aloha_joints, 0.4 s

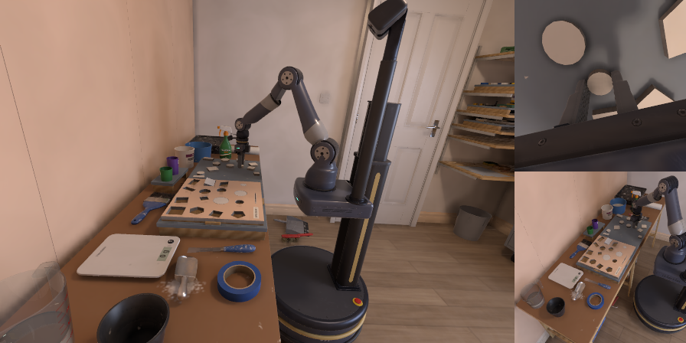R joints 28 39 91 0 50 -12, 452 -211 69, 0 0 -100, -29 -96 0, 31. Torso joints 433. Base. Camera 414 1051 484, -4 -94 -34, -100 2 7
[0.497, 0.677, 1.587, 0.005, 0.875, -0.206, 0.28, 0.433, 0.000, 0.000, 0.000]

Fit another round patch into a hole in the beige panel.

[0.493, 0.638, 1.578, 0.005, 0.922, -0.202, 0.22, 0.433, 0.000, 0.000, 0.000]
